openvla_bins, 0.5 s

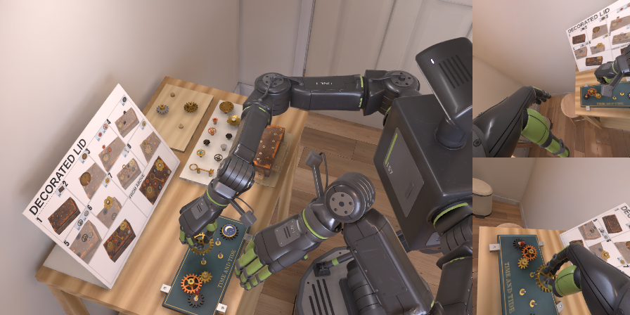R -83 201 1194, 4 61 79, -90 36 -24, 5, tips 15 35 124, 24 53 125, 6 59 126, -10 43 56, -22 42 51. L 66 189 904, 0 63 78, 97 -18 15, 96, tips 15 12 123, 21 -106 124, 4 -106 125, -13 -107 122, -28 -104 102. Base. Camera 1148, 1 -63 -78

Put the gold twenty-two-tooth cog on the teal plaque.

130 150 134 127 127 128 0 128 126 128 128 128 128 128 127 127 128 128 128 128 128 128 128 128 128 128 128 128 255 128 128 128 128 128 128 128 128 128 128 128 128 128 128 128 128 128 128
